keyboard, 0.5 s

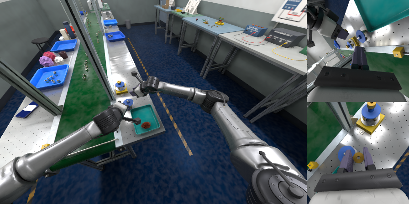R -130 481 491, -72 62 33, 42 0 91, 29. L -156 441 324, 8 62 78, -47 71 -51, 0. Base. Head -38 50. Camera 590, 0 77 64, 100 0 0

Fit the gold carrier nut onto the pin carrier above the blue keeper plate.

R> a7 f10 s23 q6 x29
